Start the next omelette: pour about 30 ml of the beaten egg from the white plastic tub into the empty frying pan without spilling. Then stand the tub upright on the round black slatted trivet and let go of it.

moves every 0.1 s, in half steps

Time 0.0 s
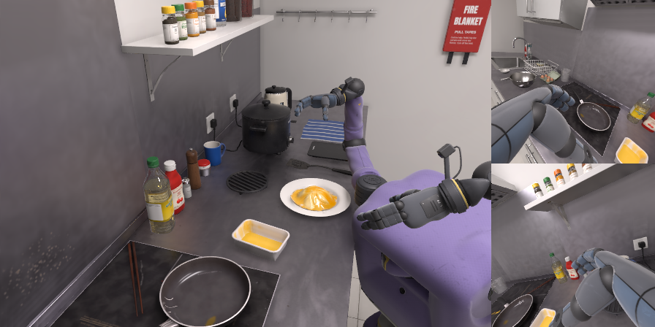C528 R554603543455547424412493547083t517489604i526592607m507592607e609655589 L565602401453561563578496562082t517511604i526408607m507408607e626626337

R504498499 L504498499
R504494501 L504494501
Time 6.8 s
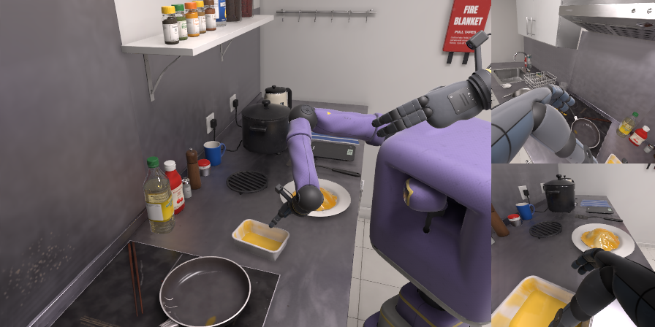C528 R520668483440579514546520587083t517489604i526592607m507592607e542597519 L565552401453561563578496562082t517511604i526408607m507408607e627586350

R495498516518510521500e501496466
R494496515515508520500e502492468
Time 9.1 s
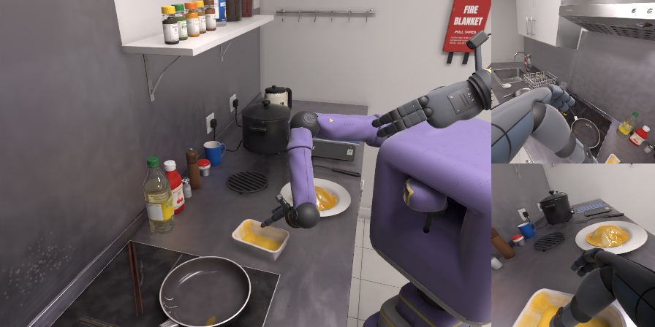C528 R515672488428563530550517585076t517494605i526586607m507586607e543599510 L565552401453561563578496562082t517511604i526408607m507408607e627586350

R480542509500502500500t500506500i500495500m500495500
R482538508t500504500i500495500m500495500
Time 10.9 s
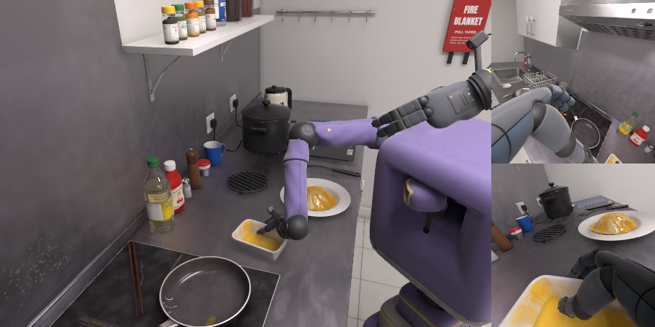C528 R509684490429563530551517584026t517517606i526558607m507558607e542608508 L565552401453561563578496562082t517511604i526408607m507408607e627586350

Rt500505500i500495500m500495500
Rt500505500i500495500m500495500
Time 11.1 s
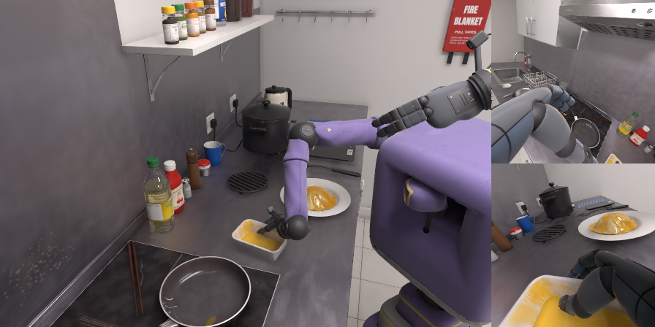C528 R509684490429563530551517584021t517519606i526556607m507556607e542608508 L565552401453561563578496562082t517511604i526408607m507408607e627586350

Rt500505500i500495500m500495500
Rt500505500i500495500m500495500
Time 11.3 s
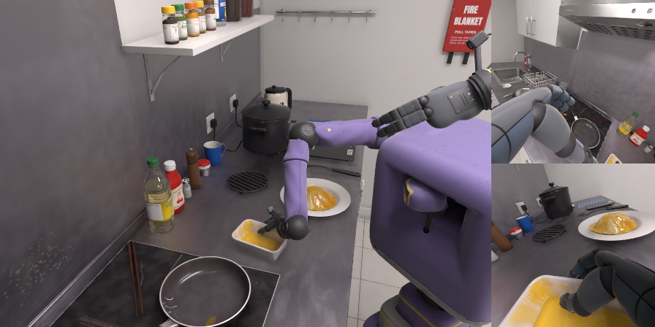C528 R509684490429563530551517584014t517523606i526552607m507552607e542608508 L565552401453561563578496562082t517511604i526408607m507408607e627586350

Rt500505500i500495500m500495500
Rt500506500i500495500m500495500
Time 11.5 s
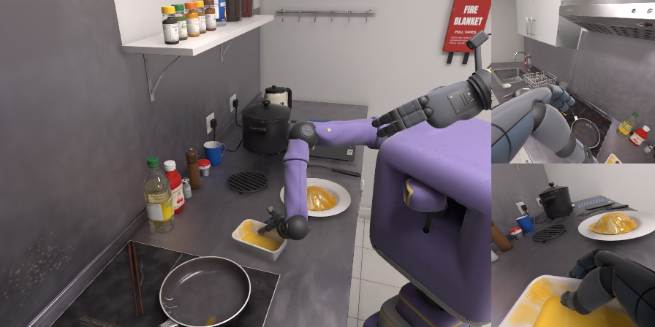C528 R509684490429563530551517584008t517525606i526549607m507549607e542608508 L565552401453561563578496562082t517511604i526408607m507408607e627586350

Rt500506500i500495500m500495500
Rt499506500i500495500m500495500
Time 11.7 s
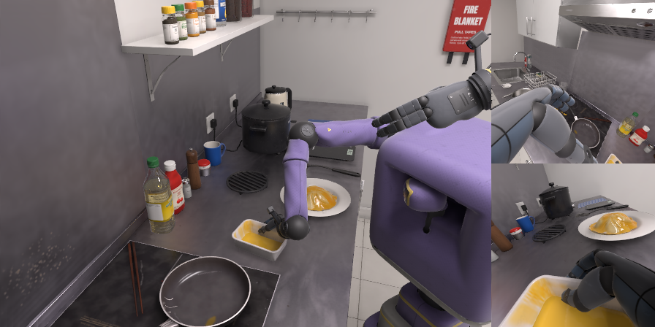C528 R509684490429563530551517584003t517528606i526547607m507547607e542608508 L565552401453561563578496562082t517511604i526408607m507408607e627586350

Rt499506500i500497500m500497500
Rt500507498i500496498m500498499
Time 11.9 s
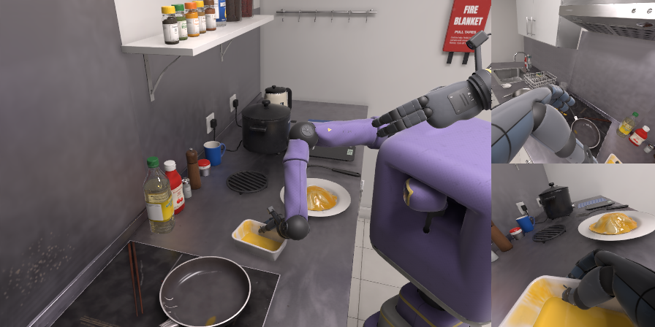C528 R509684490429563531551517584000t517530606i526545607m507545607e542608508 L565552401453561563578496562082t517511604i526408607m507408607e627586350

Rt502520491i500487492m500493496
Rt504532482i500479486m500488493
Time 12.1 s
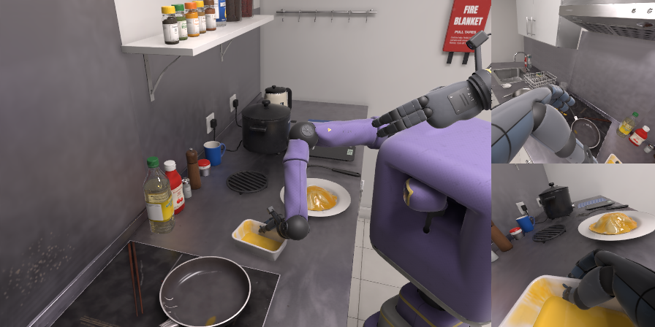C528 R509684490429563531551517584000t517532606i526545606m507545606e542608508 L565552401453561563578496562082t517511604i526408607m507408607e627586350

R503490501498500501500t505535479i500477483m500487492
R503480501496500499500t505534480i500477484m500486493
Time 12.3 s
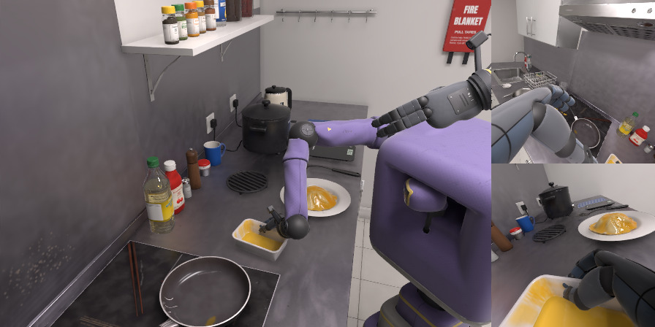C528 R509683490429564530551518584000t517532605i526544606m507544606e542607508 L564552401453561563578496562082t517511604i526408607m507408607e627586350

R503464501493500498500
R503448501493500498500
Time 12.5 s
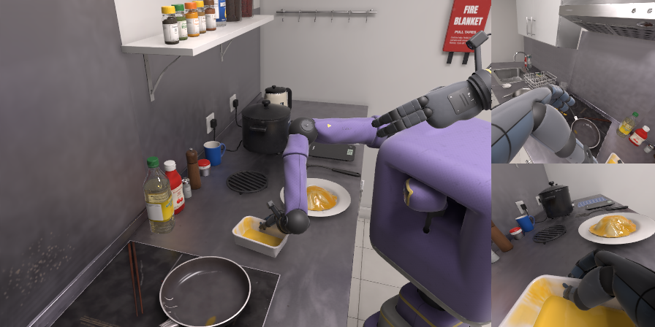C528 R509679490429565528551520584000t517532605i526544606m507544606e542605510 L564552401453561563578496562082t517511604i526408607m507408607e627586350

R502432499491500497500
R500424494489498497500e506448525
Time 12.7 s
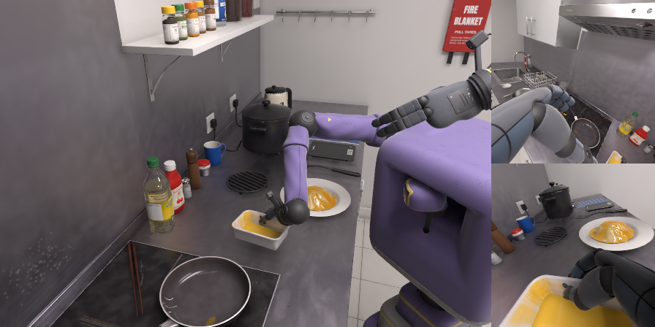C528 R509674490430566526551521583000t517532605i526544606m507544606e542600514 L565552401453561563578496562082t517511604i526408607m507408607e627586350

R494428477487490498500e510450511
R489440455488482496500e509464495
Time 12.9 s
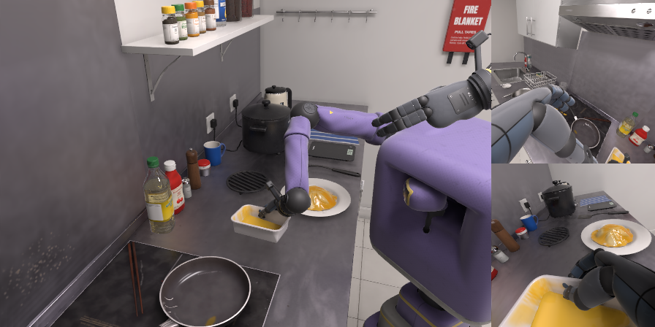C528 R508665486430569519547526584000t517532605i526544606m507544606e543594516 L565552401453561563578496562082t517511604i526408607m507408607e627586350

R484462434492476496500
R479482418495470497500
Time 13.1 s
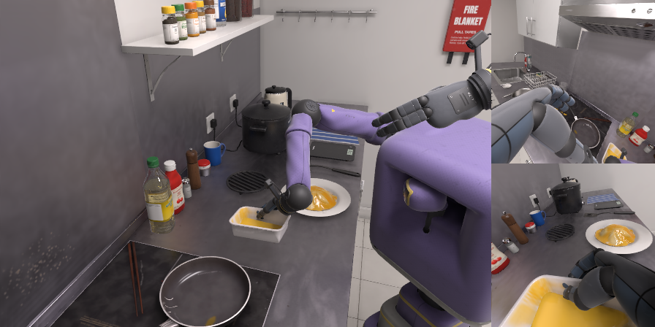C528 R506662478429570510540527588000t517532605i526544606m507544606e544592514 L565552401453561563578496562082t517511604i526408607m507408607e627586350

R479496412497466497500
R478500410497466499500
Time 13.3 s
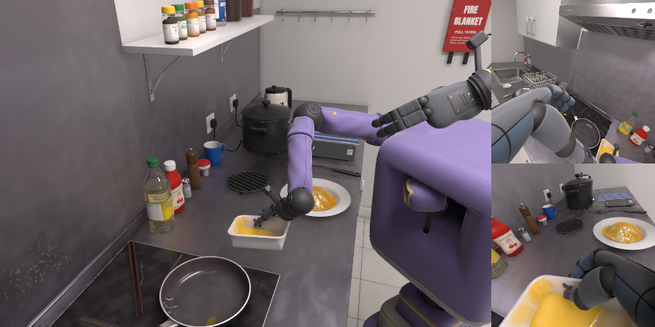C528 R503662468430571501529528592000t517532605i526544606m507544606e544592508 L564552401453561563578496562082t517511604i526408607m507408607e627586350

R478500410496466499500
R479500412495464497500
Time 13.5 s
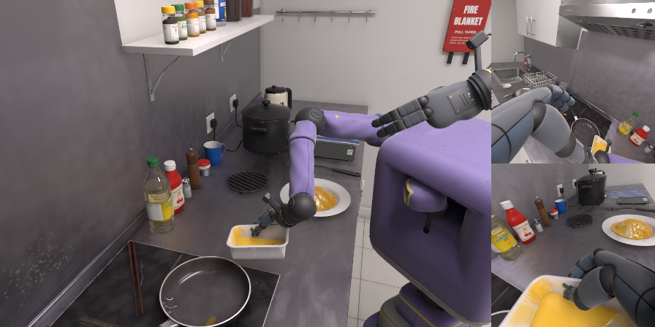C528 R501662458431571490517529594000t517532605i526544606m507544606e545594503 L565552401453561563578496562082t517511604i526408607m507408607e627586350

R477498413497464497500
R477498413497466499500e505532458
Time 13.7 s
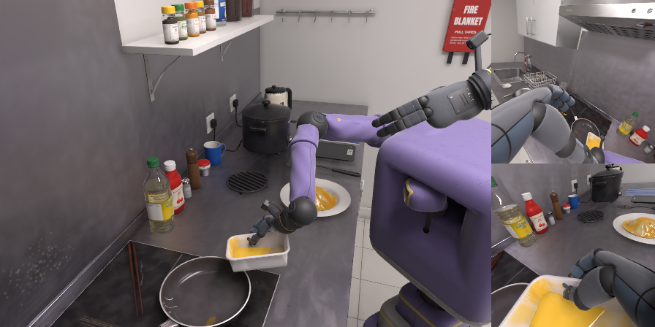C528 R498662448433572481505530595000t517532605i526544606m507544606e546595498 L565552401453561563578496562082t517511604i526408607m507408607e627586350

R478498415496468499500e501546466
R480500422496470499500e503542465
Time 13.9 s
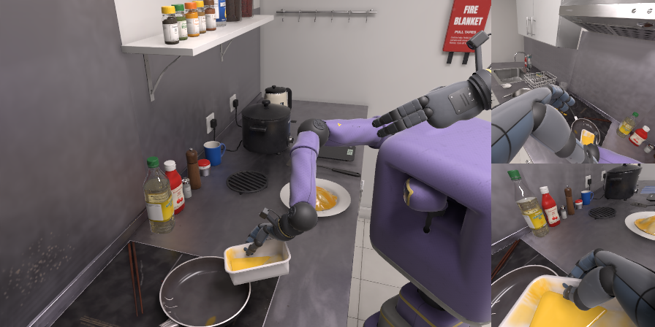C528 R496662439437572473494531595000t517532605i526544606m507544606e546600494 L565552401453561563578496562082t517511604i526408607m507408607e627586350

R483500436497474499500e508528466
R487498449497478499500
